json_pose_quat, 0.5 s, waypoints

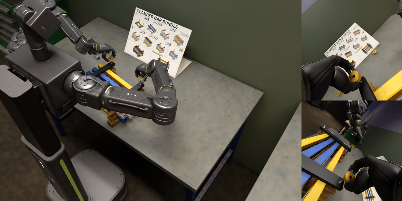R 423 -183 190, 6 17 -98, 29 94 18, 24, tips 12 22 104, 21 58 105, 6 58 105, -8 36 47, -18 35 42. L 446 58 190, 20 -3 -98, -97 14 -20, 24, tips 13 -21 104, 20 -58 105, 6 -57 105, -9 -36 47, -18 -35 42. Base. Camera -350 -872 1190, 51 42 -75, 61 -79 -2
{"right": {"position": [0.423, -0.183, 0.190], "rotation": [0.015, 0.149, 0.985, 0.090], "gripper": 0.024, "thumb": [0.012, 0.022, 0.104], "index": [0.021, 0.058, 0.105], "middle": [0.006, 0.058, 0.105], "ring": [-0.008, 0.036, 0.047], "little": [-0.018, 0.035, 0.042]}, "left": {"position": [0.446, 0.058, 0.190], "rotation": [0.066, -0.650, 0.753, -0.075], "gripper": 0.024, "thumb": [0.013, -0.021, 0.104], "index": [0.020, -0.058, 0.105], "middle": [0.006, -0.057, 0.105], "ring": [-0.009, -0.036, 0.047], "little": [-0.018, -0.035, 0.042]}, "base": [0.000, 0.000, 0.000]}

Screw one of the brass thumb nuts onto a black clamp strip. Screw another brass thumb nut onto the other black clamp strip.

{"right": {"position": [0.417, -0.185, 0.191], "rotation": [0.011, 0.134, 0.986, 0.100], "gripper": 0.009, "thumb": [0.014, 0.039, 0.099], "index": [0.019, 0.049, 0.102], "middle": [0.005, 0.050, 0.102], "ring": [-0.009, 0.035, 0.047]}, "left": {"position": [0.447, 0.058, 0.190], "rotation": [0.065, -0.650, 0.754, -0.075], "gripper": 0.009, "thumb": [0.015, -0.038, 0.099], "index": [0.019, -0.049, 0.103], "middle": [0.005, -0.050, 0.102]}}
